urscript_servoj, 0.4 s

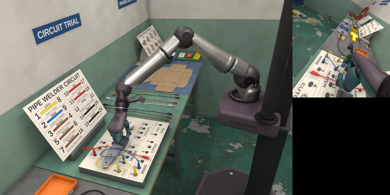R joints -24 56 25 69 22 46 -70, 459 460 910, -17 -1 -98, -8 100 0, 10, tips 17 29 106, 18 65 108, 6 44 75, -10 40 66, -21 39 59. Torso joints 684. Base. Camera -59 1083 1591, 46 -73 -50, -86 -50 -7
servoj([-0.4117, 0.9854, 0.4322, 1.2110, 0.3857, 0.8030, -1.2185])
rq_move(229)
set_thumb([0.017, 0.029, 0.106])
set_index([0.018, 0.065, 0.108])
set_middle([0.006, 0.044, 0.075])
set_ring([-0.010, 0.040, 0.066])
set_little([-0.021, 0.039, 0.059])
set_torso([0.684])
set_base([0.000, 0.000, 0.0000])

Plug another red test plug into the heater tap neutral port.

servoj([-0.3503, 0.9884, 0.4966, 1.4243, 0.4281, 0.6737, -1.2981])
rq_move(228)
set_thumb([0.017, 0.030, 0.106])
set_index([0.018, 0.064, 0.108])
set_ring([-0.010, 0.040, 0.065])
